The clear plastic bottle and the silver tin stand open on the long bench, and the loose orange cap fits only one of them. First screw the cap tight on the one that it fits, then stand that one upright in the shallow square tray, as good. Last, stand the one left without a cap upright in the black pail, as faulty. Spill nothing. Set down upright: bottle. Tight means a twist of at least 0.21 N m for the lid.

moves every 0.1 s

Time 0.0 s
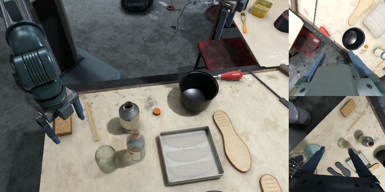C555 R447650327500600500560500580080e436587349 L572650427500600500439500421080e552587443

R500498501500500500476 L499498501
R502498503500497500500 L498498502
R506498507499492500500 L496498505
R513498514499482500500 L492498510
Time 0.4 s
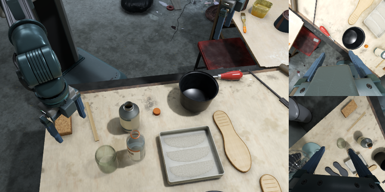C555 R449650329500600500553500585075e437587351 L571650428500600500439500421080e551587443

R521498521500471500500 L487498516
R528498527500461500500 L482498520
R534498532500454500500 L479498523500501500500
R536498535500451500500 L478498525
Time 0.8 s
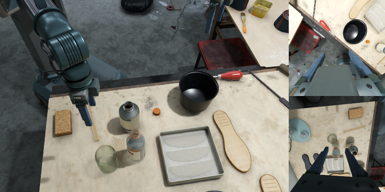C555 R462650341500600500494500600056e447587360 L563650437500600500439500421080e544587451

R536498536500451500500 L478498525
R536498535500450500500 L478498525
R536498534501450500500 L478498525
R536498535501450500500 L478498525
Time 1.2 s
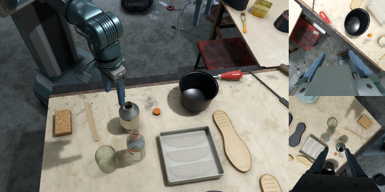C555 R478650356500600500427500568056e460587373 L554650448500600500439500421080e534587462

R536498535500450500500 L478498525
R536498535500450500500 L478498525
R536498534500450499500 L478498525
R536498534501450499500 L478498525
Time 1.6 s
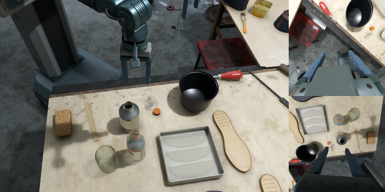C555 R494650371500600500400500499056e474587386 L545650459500600500439500421080e525587472

R536498535501451500500 L477498525
R533498532500454500500 L479498523
R529498529500459500500 L481498520500499500500
R522498522500469500500 L486498515
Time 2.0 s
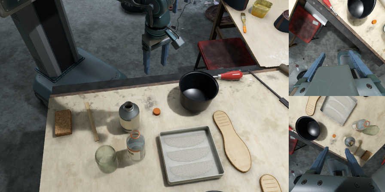C555 R507649382499600500418499443056e487587397 L537649467500600500439500421080e515587481

R514498514500480499500 L491498510
R507499507501489499500 L495499506
hold
hold
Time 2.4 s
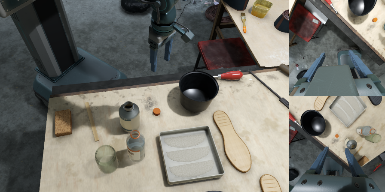C555 R512649386500600500431500428056e491587400 L534649470500600500439500420080e513587484

hold
R499500500 L499500500
R499503501e501505501 L499503500e500505499
R499508501e501509501 L499508500e500509499
R500512500e501514500 L499512501e500514499
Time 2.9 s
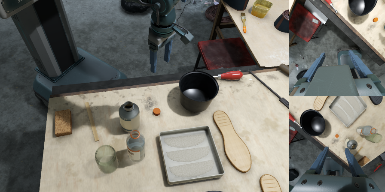C555 R511652386500600500431500428056e491589400 L534652470500600500439500420080e513589484

R500517500e501518500 L499517501e500518499
R499521500e500521500 L500521500e501521499
R499524500e500522501 L500524500e501522499
R499528500e500522500 L499528500e500522499
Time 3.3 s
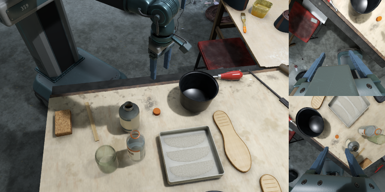C555 R512661386500600500431500428056e491598400 L535660470500600500439500420080e513598484

R499527501e500522501 L499528501e500522500
R499526501e500522501 L499527501e500522499
R499527500e501522500 L499528500e500522499
R499527500e501522500 L499527500e500522499
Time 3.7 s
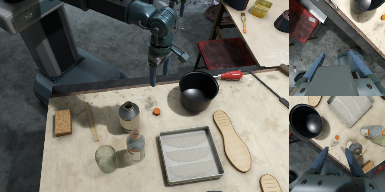C555 R512671386500600500431500428056e491608400 L534670470500600500439500420080e513608484

R499527500e501522500 L499527500e501522499
R500527501e501522501 L500527501e501522499
R500527500e501522500 L500527501e501522499
R499527500e501522500 L499527500e500522499
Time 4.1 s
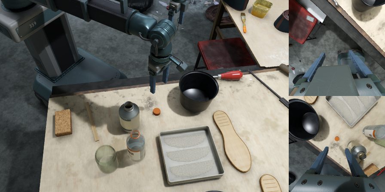C555 R512681386500600500431500428056e491618400 L535680470500600500439500420080e513618484

R499526500e500522500 L499527500e500522499
R499526501e500522501 L499526500e500522499
R499527501e501522501 L500527501e500522499
R499526500e501522500 L500527501e500522499
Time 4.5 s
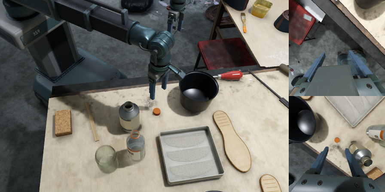C555 R511691386500600500431500428056e491628400 L534690470500600500439500420080e513628484

R500527500e501522500 L499527500e500522499
R500527500e501522500 L499527500e500522499
R499526500e501522501 L499526500e500522499
R499526500e500522501 L500526501e500522499
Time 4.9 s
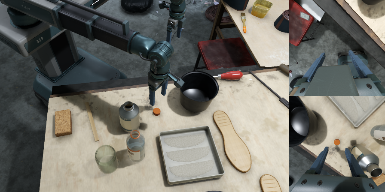C555 R512701386500600500431500428056e491638400 L534700470500600500439500420080e513638484

R499526500e500522501 L500526501e500522499
R500526501e501522501 L499526500e500522499
R500524501e501522501 L499524500e500522499
R499520500e500521500 L499520500e500521499
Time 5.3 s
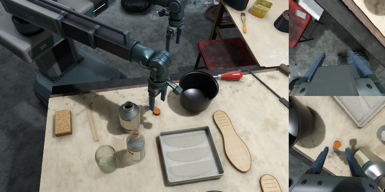C555 R512711386500600500431500428056e491648400 L534710470500600500439500420080e513648484

R499514500e500515500 L500514501e501515499
R499506500e500508500 L500506501e500508499
hold
L499498500
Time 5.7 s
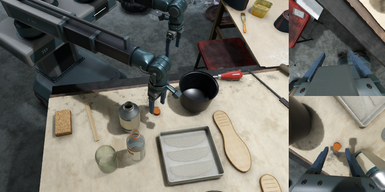C555 R511715386500600500431500428056e491652400 L534715470500600500439500420080e513652484

hold
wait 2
R500502501e501503501 L500502500e500503499
R500508501e501510501 L500509500e500510499
R500516500e501517500 L499516500e500517499
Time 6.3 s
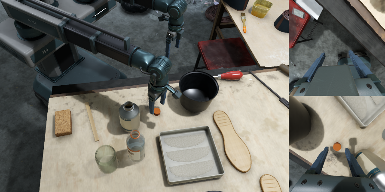C555 R512717386500600500431500428056e491654400 L535717470500600500439500420080e513654484

R499518500e500520500 L499519501e500520499
R499515500e500517500 L499515501e500517500
R499507500e500509500 L500507500e501509499
hold
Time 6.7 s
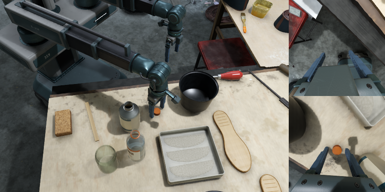C555 R511723386500600500431500428056e491660400 L534723470500600500439500420080e513660484

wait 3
R500499500500500500460
R500499500500500500460
R500499501500500500460
hold
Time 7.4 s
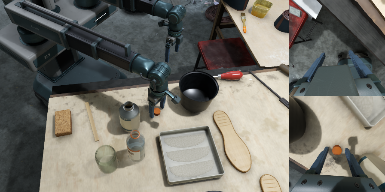C555 R512723386500600501431500428051e491660400 L534723470500600500439500420080e513660484

R499499500499500500460
R499499500499500500464
hold
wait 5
R499498500 L499498501
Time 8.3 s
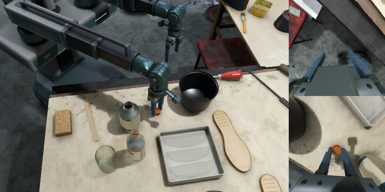C555 R512723386500600500431500428031e491660400 L534723470500600500439500420080e513660484

R499494500e500496499 L499495501e500496499
R500489500e500491499 L499489500e500491499
R500483500e500485499 L500483500e501485499
R499478501e500481499 L500478500e501481499
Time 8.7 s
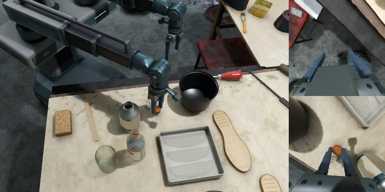C555 R512718386500600500431500428031e491657400 L534718470500600500439500420080e513657484

R499473501e500478499 L500474500e500478499
R500470500e500478499 L499470500e500478499
R500470500e501478499 L499470501e500478499
R499469500e500478499 L499469501e500478500
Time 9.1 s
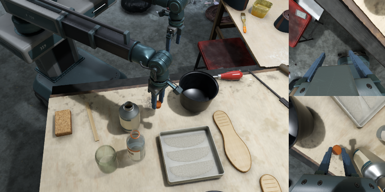C555 R512708386500600500431500428031e491647400 L534708470500600500439500420080e513647484

R499470501e500478499 L500470500e500478499
R499470500e500478499 L500471500e501478499
R500469500e500478499 L499469500e500478499
R500470500e500478499 L499470501e500478499
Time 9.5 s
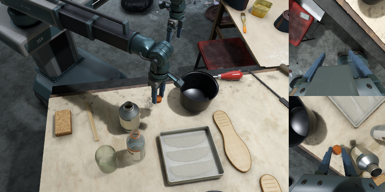C555 R512698386500600500431500428031e491637400 L534698470500600500439500420080e513637484

R499470501e500478499 L499470501e500478499
R499469501e500478499 L500470500e501478499
R500470500e500478499 L500471500e501478499
R500471500e501478499 L499471500e500478499
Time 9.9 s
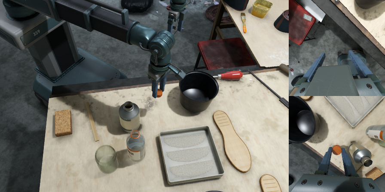C555 R512688386500600500431500428031e491627400 L535688470500600500439500420080e513627484

R499470501e500478499 L499470501e500478499
R499471501e500478499 L499471501e500478499
R499471500e500478499 L500471500e501478499
R499473500e500478499 L500473500e501478499
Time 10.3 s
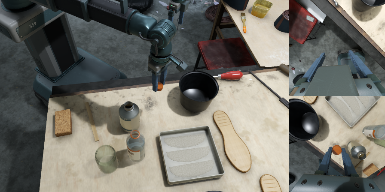C555 R511678386500600500431500428031e491617400 L535678470500600500439500420080e513617484

R499477500e500478499 L499477500e500478499
R500483500e500485499 L499484501e500485499
R500492500e501494499 L499492501e500494499
hold
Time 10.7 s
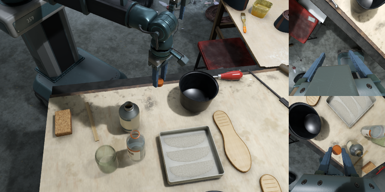C555 R512673386500600500431500428031e491610400 L534673470500600500439500420080e513610484

R499499501
hold
hold
R497498496
R493498489501502500500
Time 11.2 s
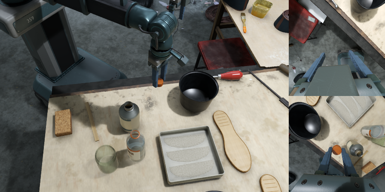C555 R511673386500600500431500428031e491610400 L534673470500600500439500420080e513610484

R488498479501504499500
R483498471500506499500
R479498463500507500500
R476498458500508501500
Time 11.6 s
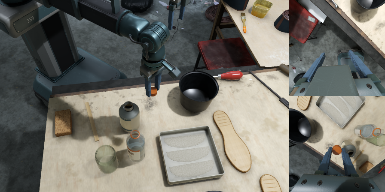C555 R504673373500600501425501434031e485610388 L534673470500600500439500420080e513610484

R475499456499509500500
R475498457499509500500
R478498462500507500500
R481498467500506500500
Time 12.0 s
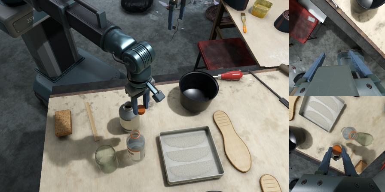C555 R494673355500600501417501444031e476610372 L534673470500600500439500420080e513610484

R486498477499504500500
R491498486499502500500
hold
R499498499500501500500
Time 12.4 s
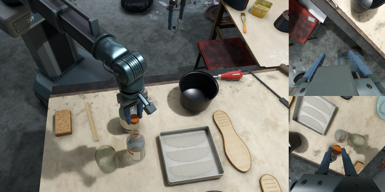C555 R490673348500600500415500447031e473610366 L534673470500600500439500420080e513610484

hold
hold
hold
R500498497
R500498493500500501500
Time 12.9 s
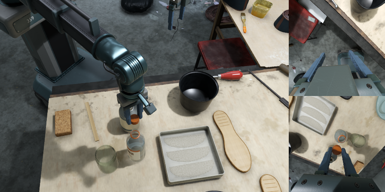C555 R490673348500600500415500448031e473610366 L534673470500600500439500421080e513610484

R500498485500502501500
R501498480
R501498483500502500500
R500498489
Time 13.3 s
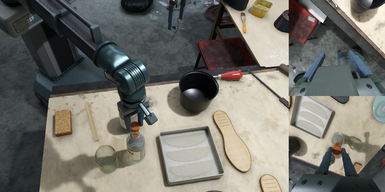C555 R490673340499600501413500450031e475610359 L534673470500600500439500420080e513610484

hold
hold
R500498501
hold
hold
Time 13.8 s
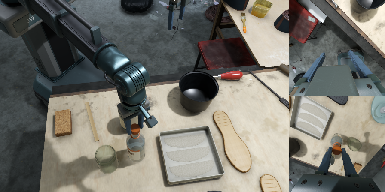C555 R490673339499600500413500450031e475610358 L534673470500600500439500420080e513610484

hold
L500499500
R499499500
R499500500 L499500500
L499501501
R500501501 L499501501
R500502501 L500502501
